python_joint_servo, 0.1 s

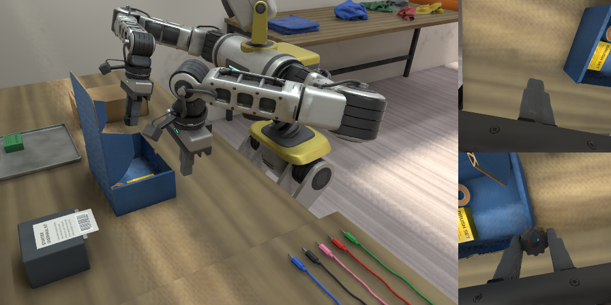R joints 106 40 -93 123 91 -88 83, 389 -114 128, 24 0 -97, 0 -100 0, 33. L joints 121 63 -107 111 114 -88 47, 393 246 162, 0 -18 -98, 0 -98 18, 0. Torso joints 285. Base. Camera 680 871 607, -46 -73 -51, -85 53 1
right.servo_j([1.857, 0.691, -1.617, 2.139, 1.589, -1.541, 1.448])
right.gripper.move(0.033)
left.servo_j([2.116, 1.098, -1.862, 1.938, 1.989, -1.540, 0.820])
left.gripper.move(0.000)
torso.move(0.285)
base.move(0.000, 0.000, 0.000)

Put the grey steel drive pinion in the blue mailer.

right.servo_j([1.837, 0.512, -1.621, 2.007, 1.572, -1.525, 1.495])
right.gripper.move(0.023)
left.servo_j([2.115, 1.098, -1.862, 1.938, 1.988, -1.539, 0.820])
